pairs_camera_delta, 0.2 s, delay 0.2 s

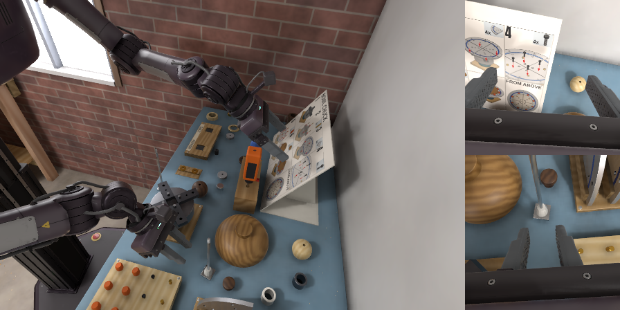R -122 239 605, 57 70 44, -24 65 -73, 32. L 124 -37 621, 72 56 40, -10 67 -74, 110. Base. Camera 680, 8 -73 -67

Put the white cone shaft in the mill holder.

R: position x=+46 y=+22 z=+8 | L: position x=+0 y=+0 z=+0
